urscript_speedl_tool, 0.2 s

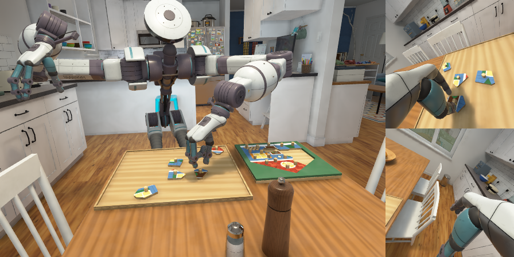R -529 95 781, 0 100 0, -29 0 -96, 119, tips 21 -14 152, 30 130 154, 6 130 155. L 14 347 699, 0 100 1, 81 -1 58, 11, tips 21 -36 153, 23 -81 154, 9 -54 93. Base. Camera 407, -1 31 95, 100 4 0

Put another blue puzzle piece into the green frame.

speedl(in_tool([0.000, 0.000, 0.000, 0.00, 0.00, 0.00]), a=5) # right
rq_move(0) # right
set_thumb([0.000, 0.000, 0.000]) # right
set_index([0.000, 0.000, 0.000]) # right
set_middle([0.000, 0.000, 0.000]) # right
speedl(in_tool([0.003, -0.004, 0.035, 0.00, 0.00, 0.00]), a=5) # left
rq_move(232) # left
set_thumb([0.000, 0.000, 0.000]) # left
set_index([0.000, 0.000, 0.000]) # left
set_middle([0.000, 0.000, 0.000]) # left
set_base([0.000, 0.000, 0.00])
